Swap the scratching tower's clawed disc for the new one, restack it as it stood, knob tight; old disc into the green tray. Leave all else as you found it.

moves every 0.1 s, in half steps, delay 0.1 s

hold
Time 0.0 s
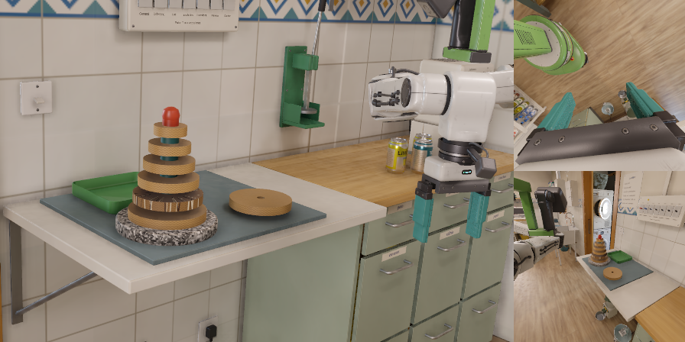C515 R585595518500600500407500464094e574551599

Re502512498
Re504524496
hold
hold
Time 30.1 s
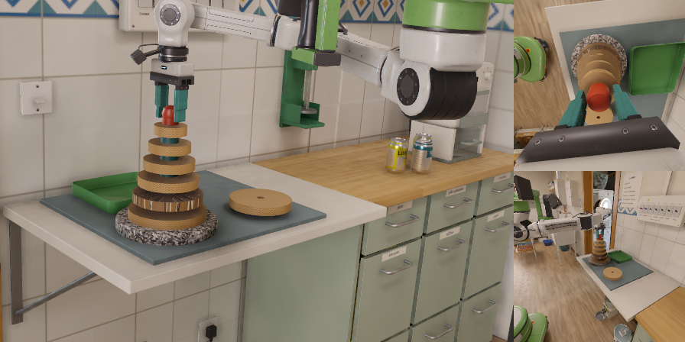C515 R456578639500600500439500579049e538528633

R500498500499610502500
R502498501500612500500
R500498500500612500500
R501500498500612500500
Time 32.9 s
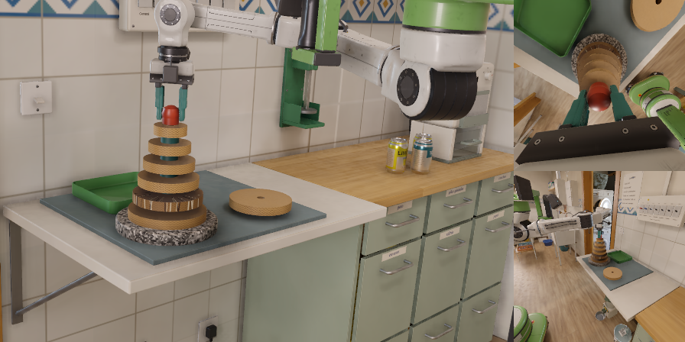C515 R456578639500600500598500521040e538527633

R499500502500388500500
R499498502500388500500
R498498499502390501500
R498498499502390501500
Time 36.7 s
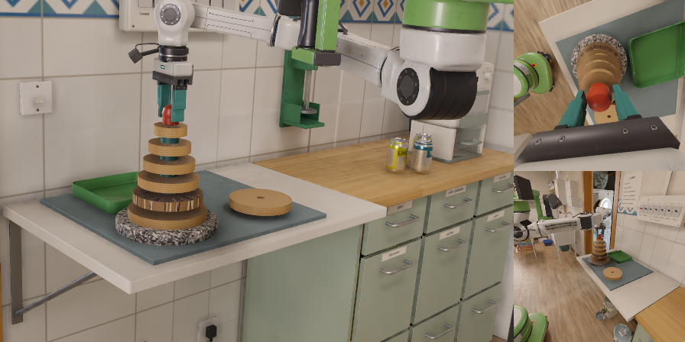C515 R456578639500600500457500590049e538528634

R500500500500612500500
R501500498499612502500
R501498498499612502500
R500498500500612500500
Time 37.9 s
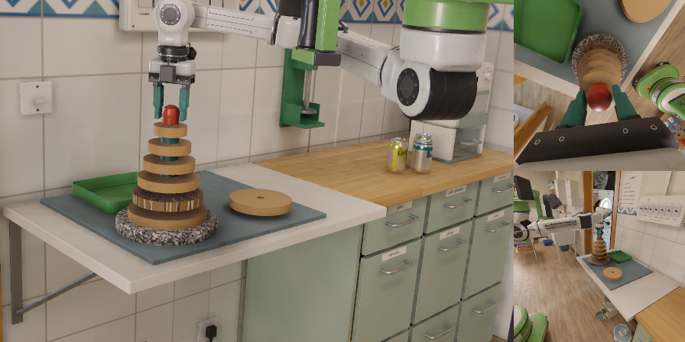C515 R456578639500600501598500480041e538527633

R500498500500414500500
R500498500500392500500
R500498500500388500500
R500498500500388500500
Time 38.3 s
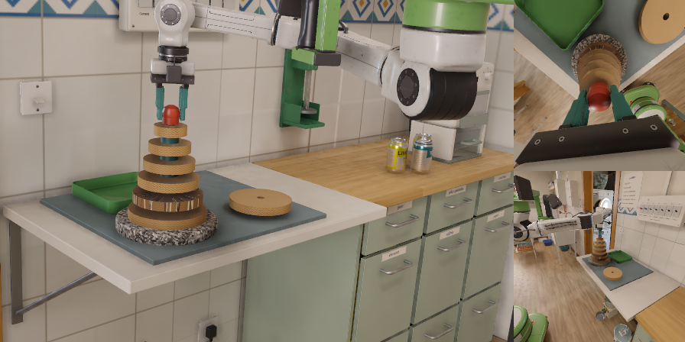C515 R456578639500600500592500539040e538527634

R500498500500388500500
R500498500500388500500
R498498499500388500500
R498498499502388501500
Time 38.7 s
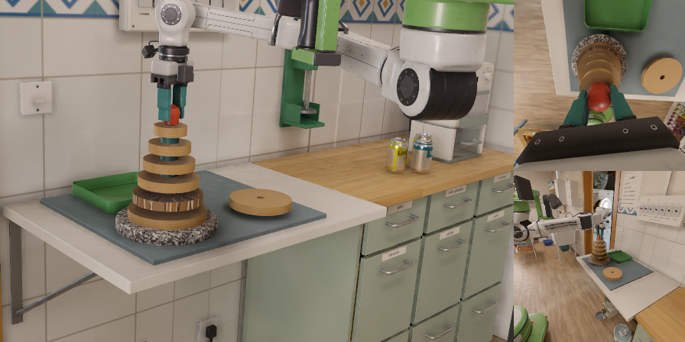C515 R456578639500600500535500594040e538528634

R498498499502388501500
R498498499502388501500
R498498499502388501500
R498498499502388501500
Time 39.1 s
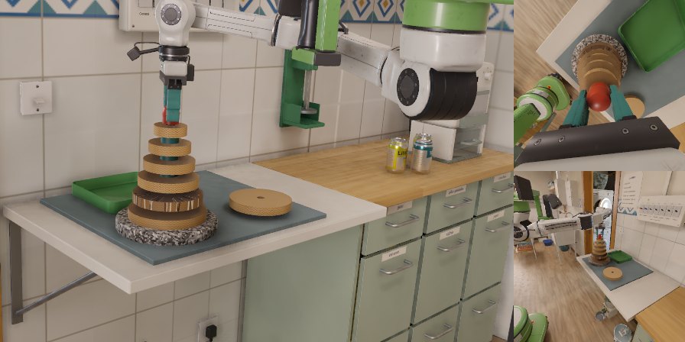C515 R456578639500600500465500594040e538528634

R498498499502388501500
R499498498502388501500
R499498498502388501500
R499496498502388501500
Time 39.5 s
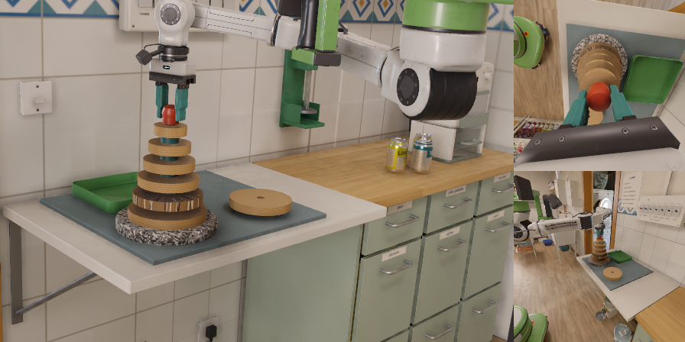C515 R456578639500600500404500530040e538528633

R499496498500388500500
R499496498500388500500
R499494498500388500500
R501496498500388500500
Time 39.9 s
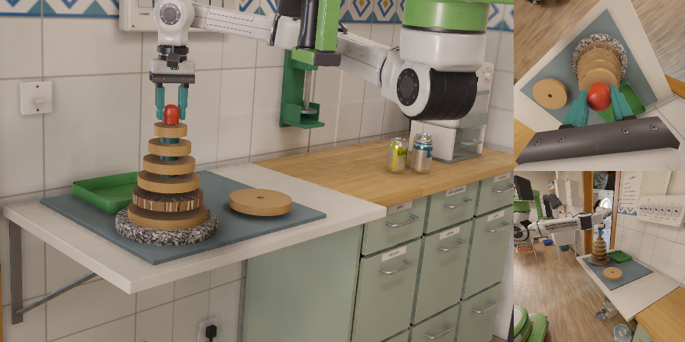C515 R456577639500600500413500451040e538528633

R501498498500396500500
R501498498500434500500
R500498500500474500500
hold
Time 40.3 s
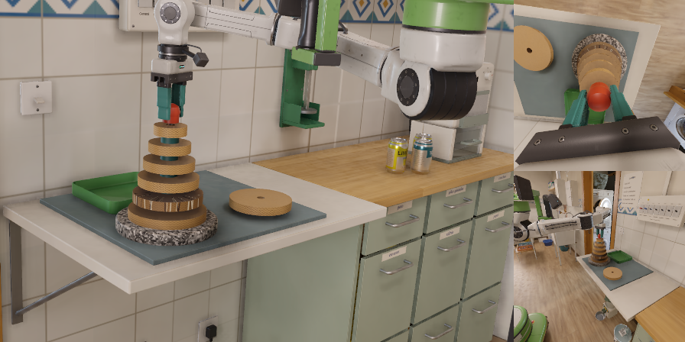C515 R456577639500600501456500410040e538527633

hold
R501484498500512500500
R502468499500526500500
R512458501500550500500
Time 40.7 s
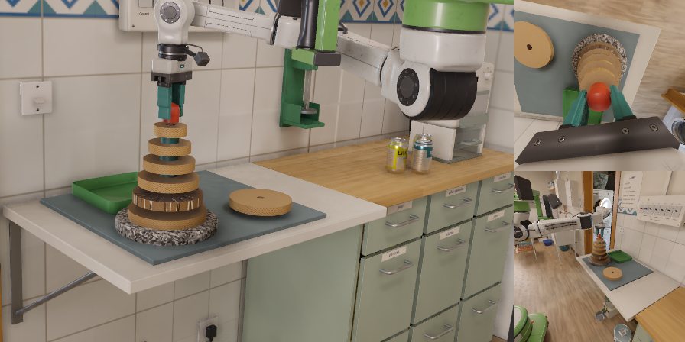C515 R456576639500600500454500411040e538527633

R528462504500572500500e528486510
R556476509500584500500e551498525
R580494512500586500500e578504534
R596512513498586501500e597506538
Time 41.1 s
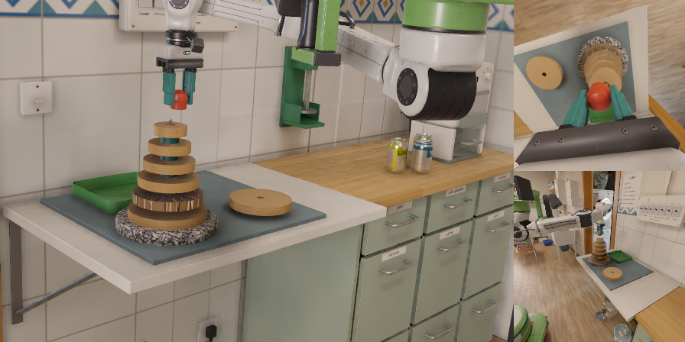C515 R462569640500600501419500442040e543524636

R601526512498584501500e605514534
R596548513498584499500
R584568511498584499500
R574582510498586499500
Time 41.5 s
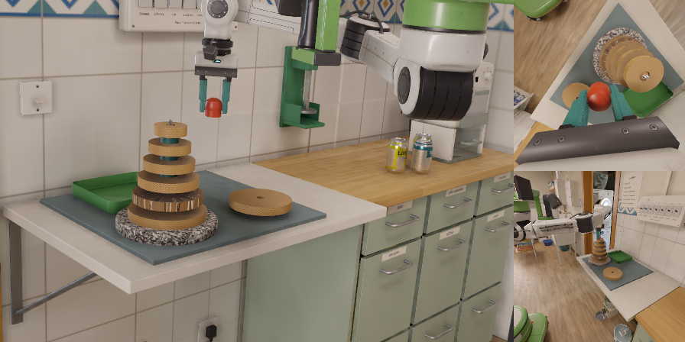C515 R482574642499600501400499500040e564527642

R566588508500586500500
R559592506500586500500
R550596506498584499500
R538602505498584499500
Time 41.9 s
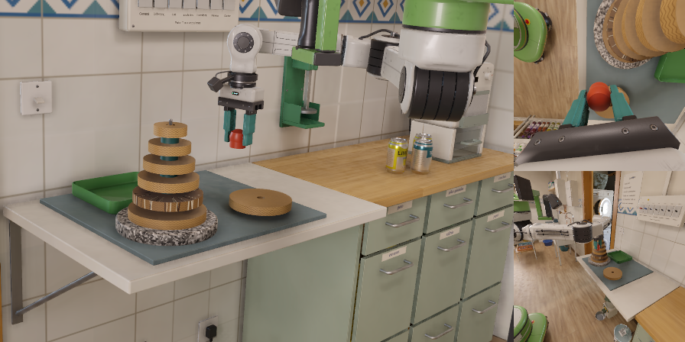C515 R497593644499600501419499558040e579536645

R528604504500584500500e528566496
R518606501500586500500e519570493
R512608501500586500500e509570490
R504604501500584500500
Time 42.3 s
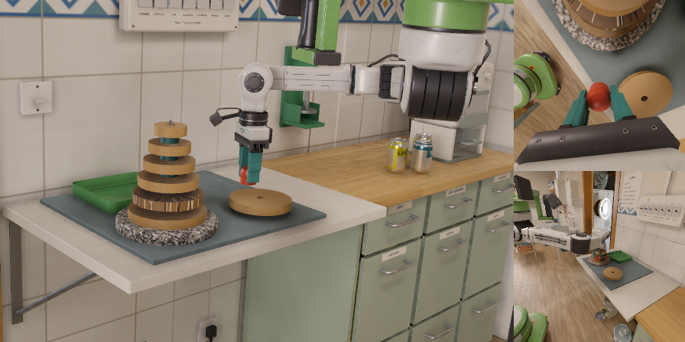C515 R503618645500600500475500597040e586554643

R501596498500584500500
R501576498501586498500
R500554500500582500500
R500536500500562500500
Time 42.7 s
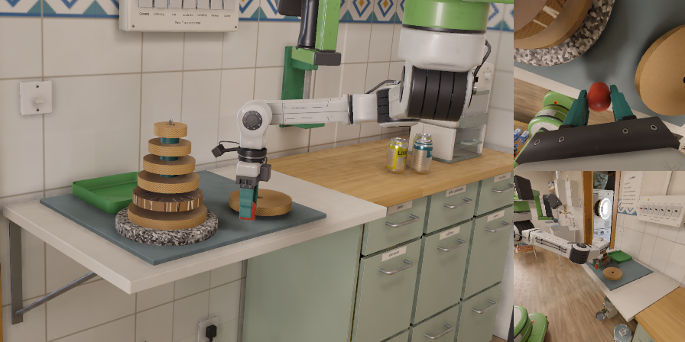C515 R504635645500600500529500596040e585563641

R500526500500538500520
R501514498500518500500
hold
hold
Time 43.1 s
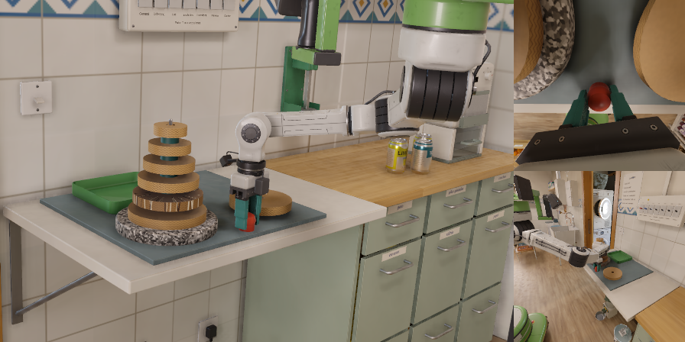C515 R504641645500600499558500581041e585567640

hold
hold
hold
hold
R498474499501500504500
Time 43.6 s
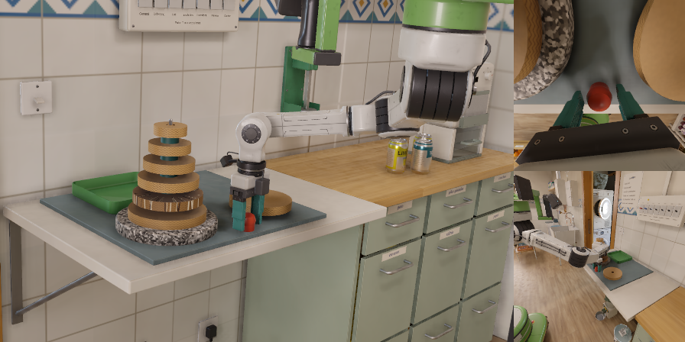C515 R504641645500600499558500581060e585567640

R496450499503502511500
R493440496507502525500e550490500
R488446492510500538500e572510489
R484456489516498552500e595534473
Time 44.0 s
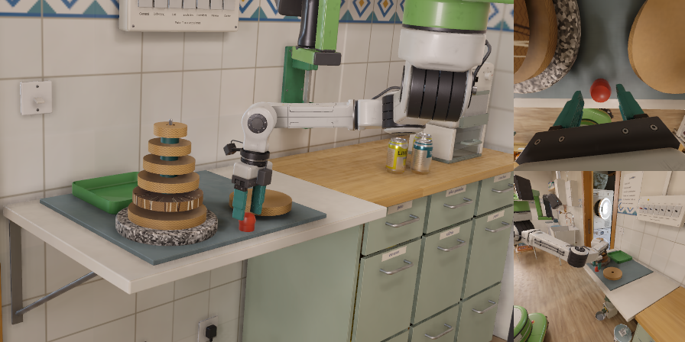C515 R503633644491600502559503581060e590565640

R481464486521498564500e608552456
R477474479524496575500e616580429
R475480476525492580500e612600405
R477484473528490577500e594600394
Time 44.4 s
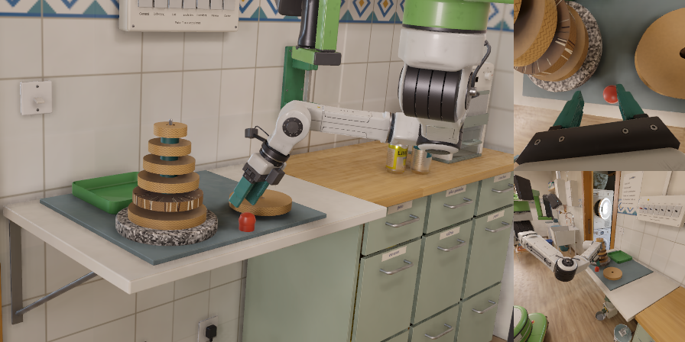C515 R499626641449585515552516584060e612576631

R477488471529488573468
R478490469524484563500
R480490469517480550500
R483484472506478539500
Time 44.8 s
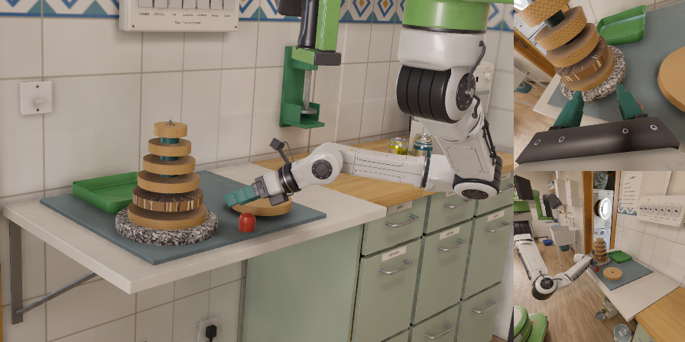C515 R493623635411540521531522592059e628589613

R484476477494476529500
R482464482480476519500
R479450486465476513500e413334600
R478438490452480509500e409348572
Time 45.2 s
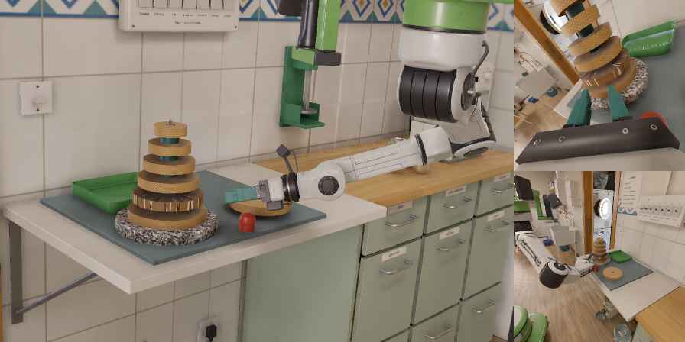C515 R490618630403524506513530594028e621567630

R479430492440486506500
R476426495430494505500
R475426499421502507500
R475432501418512510500
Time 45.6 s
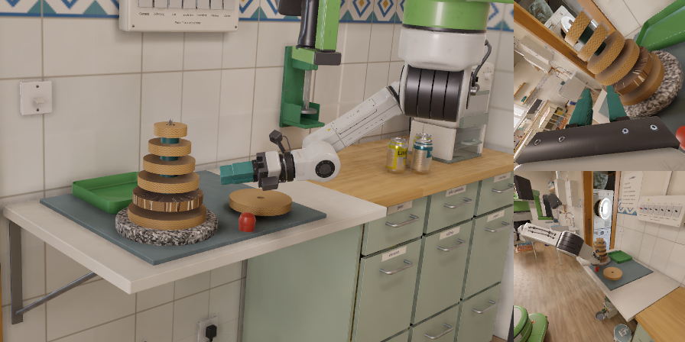C515 R486604629402516487501567575028e604539642

R477440502418520512500
R477454500422528518500
R479468500429534522500
R480490498440540522500
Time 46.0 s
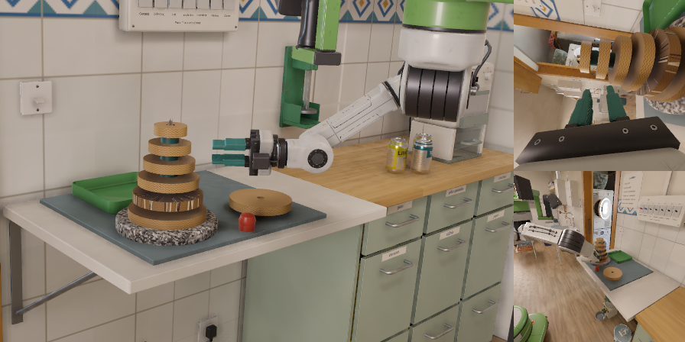C515 R480591629400498499498598519028e607549640

R483508495452542522500e523672448
R484526489468544516500e497660443
R487542486479546509500e476640443
R490554485490544499500
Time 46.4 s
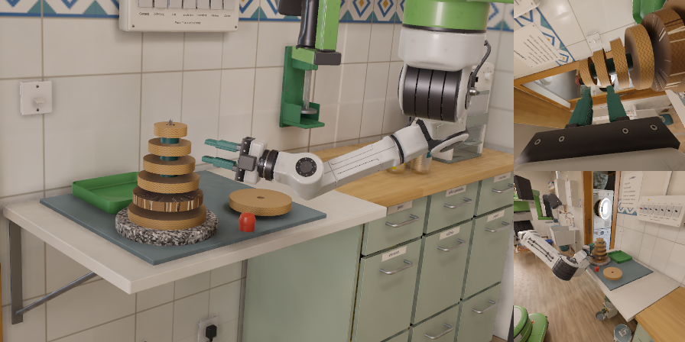C515 R476594628406489531485598490028e608582629

R492562483498542491500
R494562486505538483500
R496556486507532477500
R497546489507524477500
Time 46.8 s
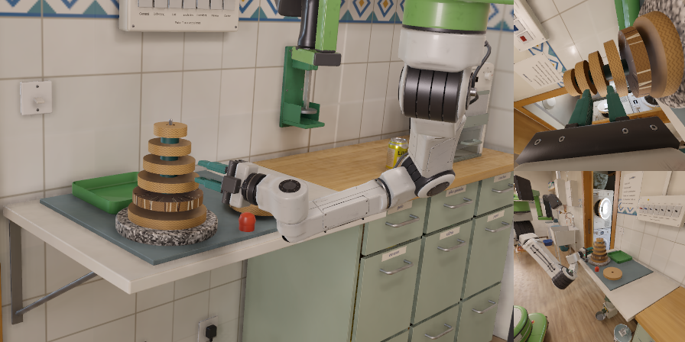C515 R475606625418496557491599493028e598599620

R496536491505518481500
R497522497504512487500
R498512499502506492500
R499504502501502496500
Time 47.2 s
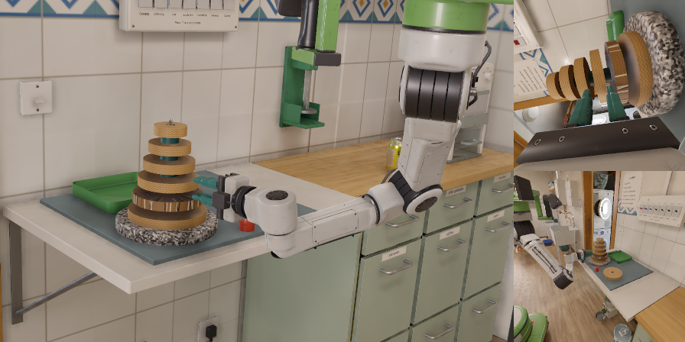C515 R474613624425504566503600497028e594603617

hold
R500498500
hold
hold
R488500507
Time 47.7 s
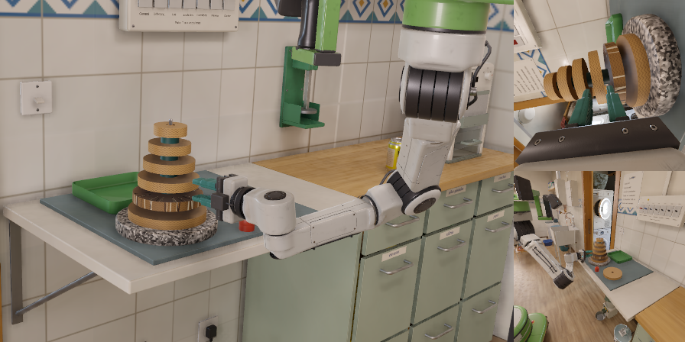C515 R474613624425505566504600497028e594603617

R477500514
R471500521e475494507
R471500523
R473498523
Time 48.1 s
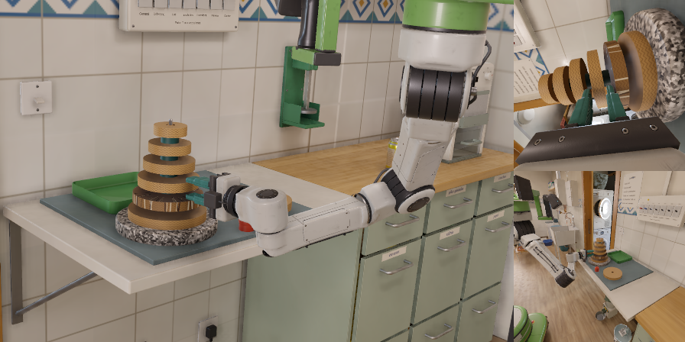C515 R468614628425505566504600497028e589602618

R476498520499500502500
R484498514503500505500
R492500508506500508500
hold
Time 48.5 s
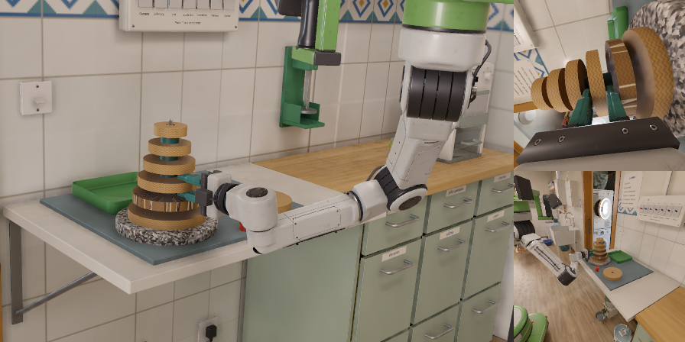C515 R465613631425502566501600498028e587602619

hold
hold
R500500500500500500472
hold
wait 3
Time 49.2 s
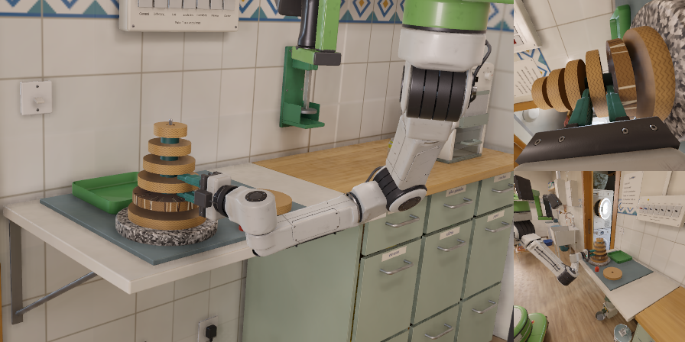C515 R464614631425500566500600500025e586603618

hold
hold
hold
R500488500
R500474500
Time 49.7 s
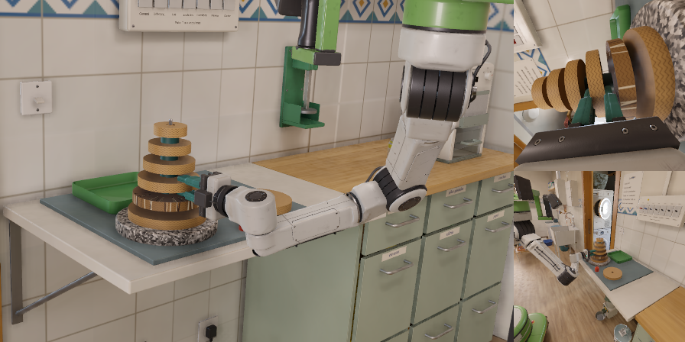C515 R464613631425500566500600499021e586602618

R500454500
R500438500
R500424500e496478520
R501414498e491474524
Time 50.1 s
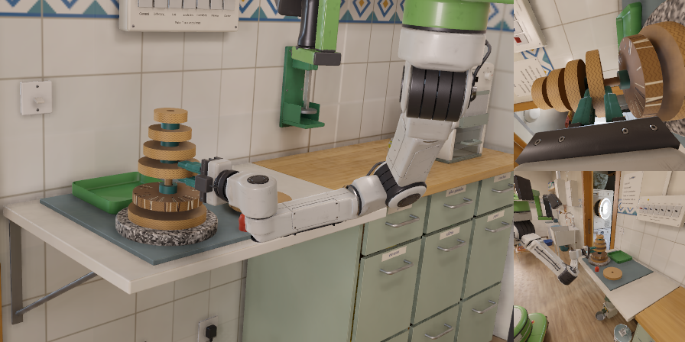C515 R464601631425501566500600499021e586599621

R501408498e489472524
R501406498e487472523
R500406500e483468524
R500410500e481468524
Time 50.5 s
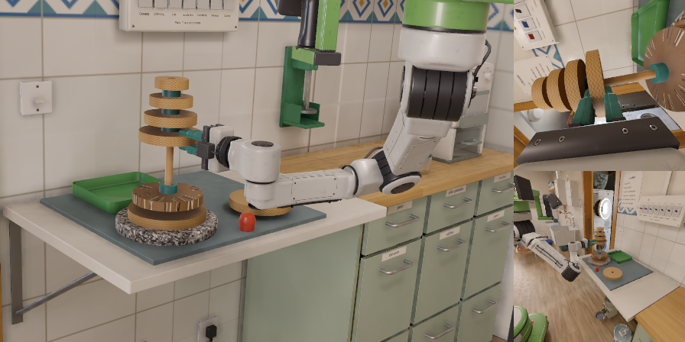C515 R464582631425501566500600499021e583593626

R504422501e486472519
R509436505501502502500e493476517
R523456513501504502500
R538474519502506501500
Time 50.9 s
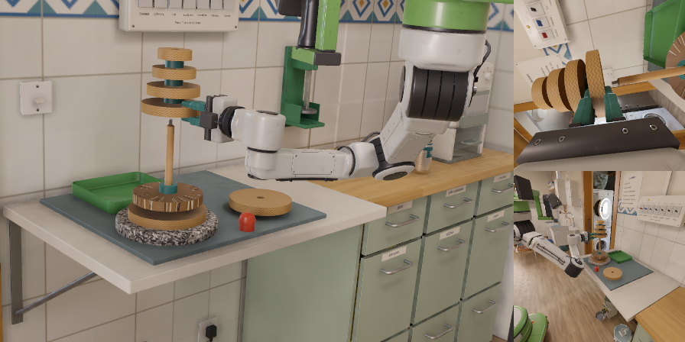C515 R467569632426500567500600499021e582588630

R558488531502508501500
R573496537502510501500
R583504544499512502500e584500488
R586512547499514502500e588498483
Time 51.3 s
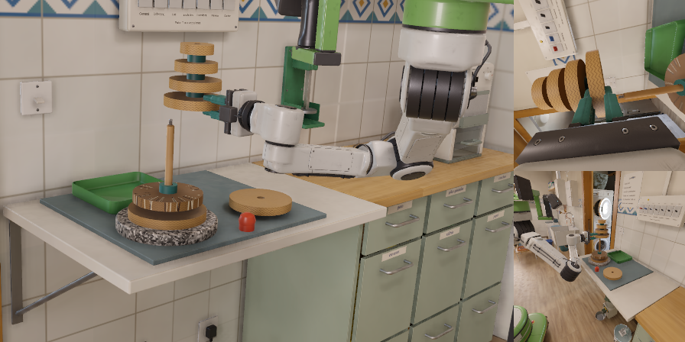C515 R481568640431500572499600500021e596588629

R588524548500514500500
R587534545500514500500
R584542542500514500500
R582546542500514500500e580502458
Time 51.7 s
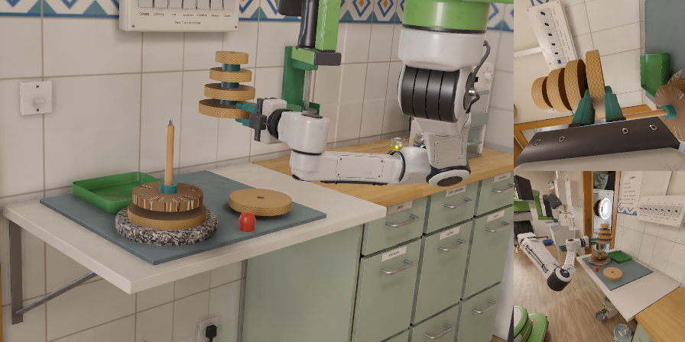C515 R500575649439500579499600500021e615589621

R581546544500514500500
R581546544502514501500
R581548544502514501500
R582548542500514500500
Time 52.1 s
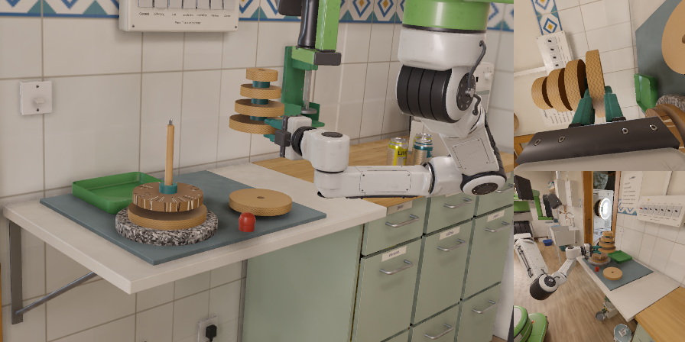C515 R517585658447499585499600500021e631589611

R582546542500512500500
R582546542500512500500e551488458
R581548544500514500500
R581548544500514500500
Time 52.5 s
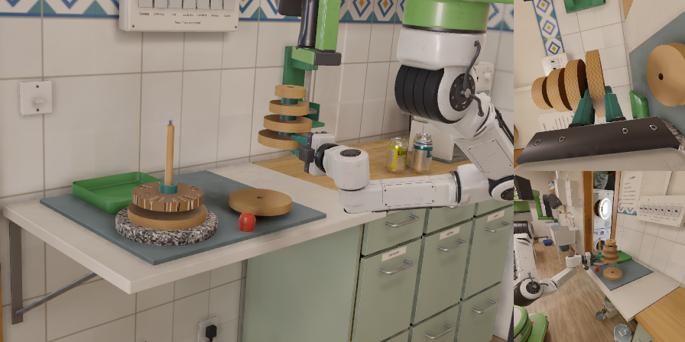C515 R534595667455500589499600500021e642588601

R582548542500514500500
R582546542500514500500
R582546542500514500500e525492470
R580548541500512500500
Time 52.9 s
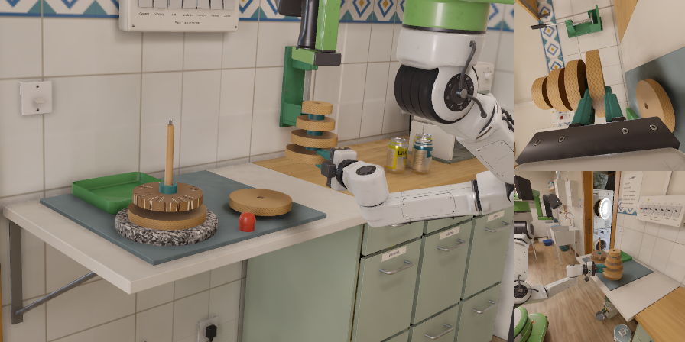C515 R552605676464500593499600500021e648587593

R578552539500512500500
R571556535500512500500
R558556529500508500500
R547554524500506500500
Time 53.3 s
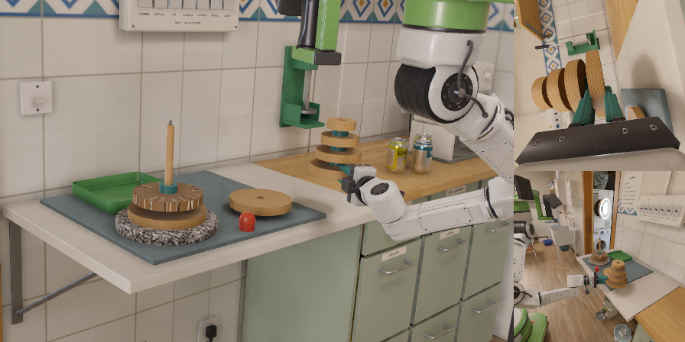C515 R567617683471500596499600500021e650588589

R540554520
R532556517500504500500
R527556514
R522552510
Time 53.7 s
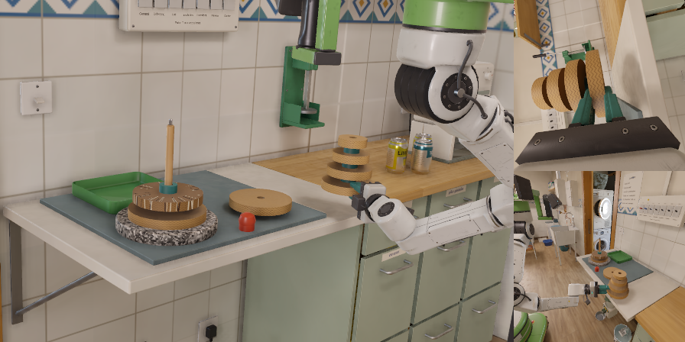C515 R574629687474500597499600499021e649590588

R516540509
R511528505
R506514502
hold
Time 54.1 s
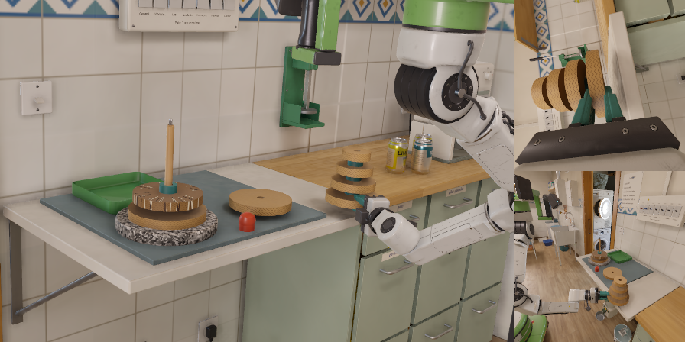C515 R577636688474501597499600499021e647591589

hold
hold
hold
R500508500502500501500
R500520500
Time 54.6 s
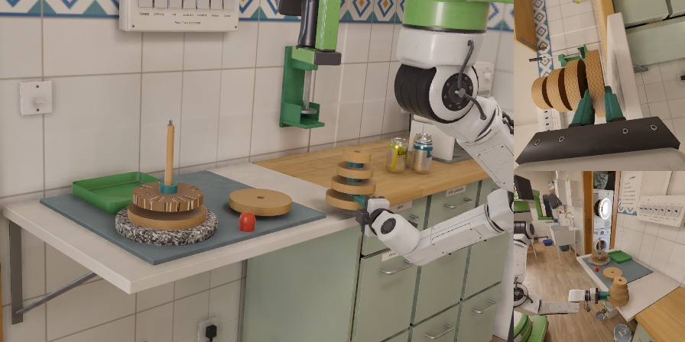C515 R577637688474500597499600499021e647592589

R498528499e488518499
R500528500502500499500e487526488
R501524498e487522488
R501516498e491510495
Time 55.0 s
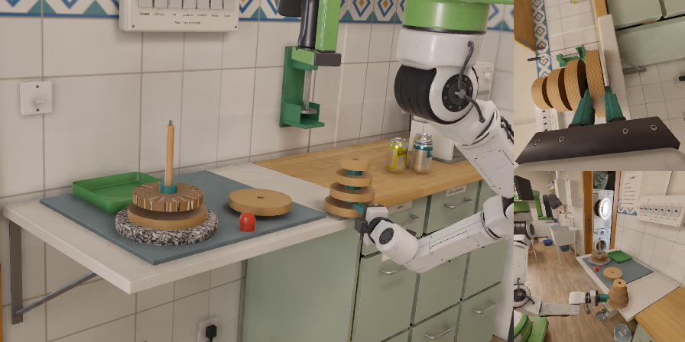C515 R577643688474500596500600500021e644596588

R500508500e496504501
R500502500500500500510
R500500500500500500509
hold
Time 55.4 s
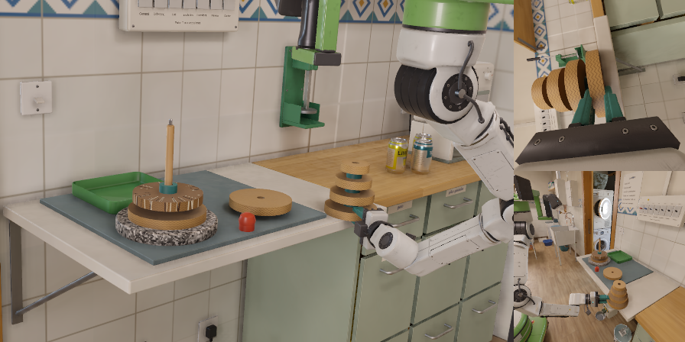C515 R576644688474500596500600500021e644596588

hold
hold
hold
hold
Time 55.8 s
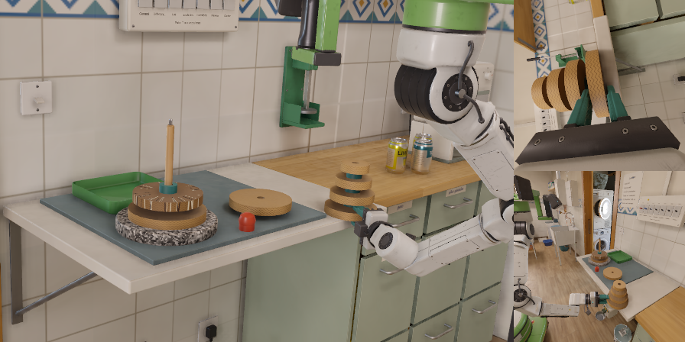C515 R576644688474499596500600501030e644597588

hold
R504498487
R509498469
R514498452
R512498441501500498500e522504444
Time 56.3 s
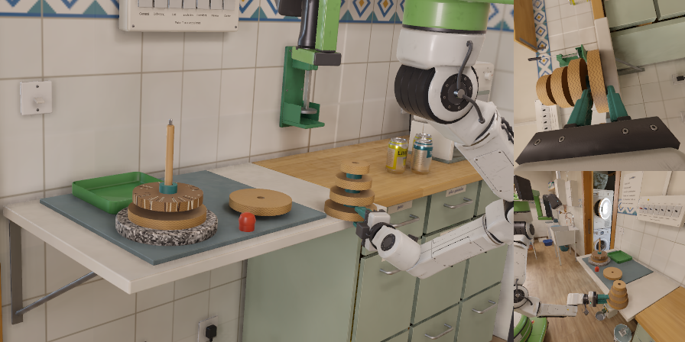C515 R578643682474499597500600500030e646596584

R495486443502500492500e515516433
R474472451502500486500e506520443
R451456459504502478500
R432444462506502473500
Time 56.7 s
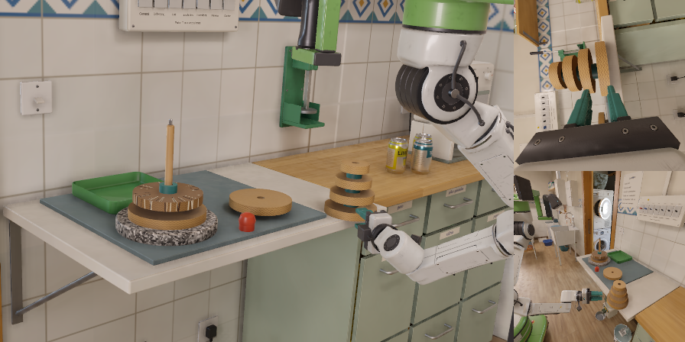C515 R575640673474501597507600501030e648599574

R419438463507500469500
R413440461506496464500
R411446462506492462500
R405452463507488460500
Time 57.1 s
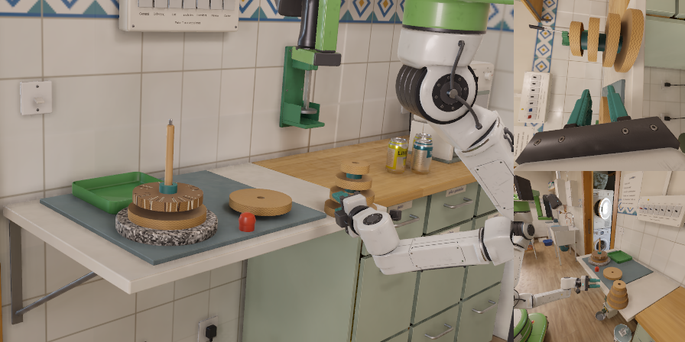C515 R556626664473503596534594506030e643605571

R401458462507484460500
R397464460506480458500
R397468460504476455500
R397468460504476455500e458504561
